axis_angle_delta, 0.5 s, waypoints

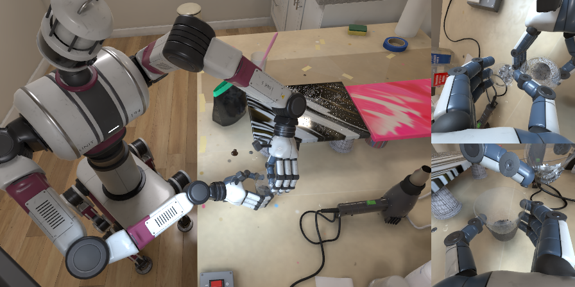R 612 244 64, 51 80 -31, 84 -54 0, 58, tips 0 -40 145, 23 37 147, 0 36 147, -23 35 147. L 658 229 150, 30 -55 -78, -77 34 -54, 35, tips 0 26 144, 23 -23 146, 0 -26 147, -23 -24 146. Camera 855 -186 861, -47 45 -76, 74 67 -6

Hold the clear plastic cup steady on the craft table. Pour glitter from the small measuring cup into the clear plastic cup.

right position: -6.6 0.9 -0.5; rotation: 0.86 -0.25 0.44 0.1; gripper: 4.4; thumb: 0.0 0.4 -0.1; index: 0.0 -0.2 0.0; middle: 0.0 -0.2 0.0; ring: 0.0 -0.1 0.0
left position: -0.2 -4.2 -0.9; rotation: -0.54 0.70 0.46 21.6; gripper: 2.0; thumb: 0.0 -0.2 -0.1; index: 0.0 0.0 0.0; middle: 0.0 0.4 -0.1; ring: 0.0 0.0 0.0
